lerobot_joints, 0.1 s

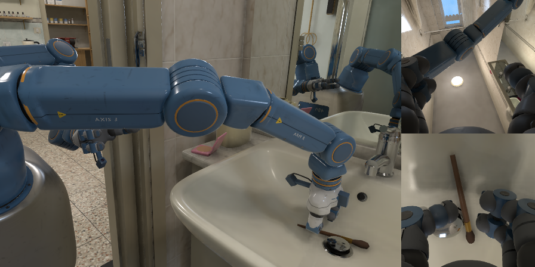R joints 35 70 9 37 -18 51 -32, 617 -494 783, 26 4 -96, 96 7 26, 20, tips 0 -22 108, 15 21 110, -15 20 109. L joints 26 72 26 139 100 60 55, 290 -117 973, 18 -95 24, 98 18 0, 81, tips 0 52 116, 15 -51 117, -15 -51 117. Torso joints 156. Camera -6 -704 1196, 66 67 -33, 72 -69 2
{"right_j1.pos": 35.5, "right_j2.pos": 70.3, "right_j3.pos": 9.1, "right_j4.pos": 37.3, "right_j5.pos": -18.4, "right_j6.pos": 51.0, "right_j7.pos": -32.1, "right_grip.pos": 17, "right_thumb_x.pos": 0.0, "right_thumb_y.pos": -21.9, "right_thumb_z.pos": 108.0, "right_index_x.pos": 15.3, "right_index_y.pos": 20.9, "right_index_z.pos": 109.9, "right_middle_x.pos": -14.9, "right_middle_y.pos": 20.1, "right_middle_z.pos": 109.5, "left_j1.pos": 25.9, "left_j2.pos": 72.2, "left_j3.pos": 26.0, "left_j4.pos": 139.4, "left_j5.pos": 99.5, "left_j6.pos": 60.2, "left_j7.pos": 55.2, "left_grip.pos": 70, "left_thumb_x.pos": 0.0, "left_thumb_y.pos": 51.9, "left_thumb_z.pos": 115.5, "left_index_x.pos": 15.0, "left_index_y.pos": -51.3, "left_index_z.pos": 117.1, "left_middle_x.pos": -15.0, "left_middle_y.pos": -51.0, "left_middle_z.pos": 117.4, "t1.pos": 156.1}

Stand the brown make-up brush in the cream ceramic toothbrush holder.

{"right_j1.pos": 36.5, "right_j2.pos": 70.9, "right_j3.pos": 11.4, "right_j4.pos": 36.3, "right_j5.pos": -19.6, "right_j6.pos": 51.3, "right_j7.pos": -43.4, "right_grip.pos": 18, "right_thumb_x.pos": 0.0, "right_thumb_y.pos": -21.9, "right_thumb_z.pos": 108.7, "right_index_x.pos": 15.3, "right_index_y.pos": 21.0, "right_index_z.pos": 109.9, "right_middle_x.pos": -14.9, "right_middle_y.pos": 20.6, "right_middle_z.pos": 110.2, "left_j1.pos": 25.9, "left_j2.pos": 72.2, "left_j3.pos": 25.9, "left_j4.pos": 139.4, "left_j5.pos": 99.5, "left_j6.pos": 60.2, "left_j7.pos": 55.2, "left_grip.pos": 70, "left_thumb_x.pos": 0.0, "left_thumb_y.pos": 51.9, "left_thumb_z.pos": 115.5, "left_index_x.pos": 15.3, "left_index_y.pos": -51.2, "left_index_z.pos": 117.0, "left_middle_x.pos": -14.8, "left_middle_y.pos": -50.8, "left_middle_z.pos": 117.4, "t1.pos": 156.1}
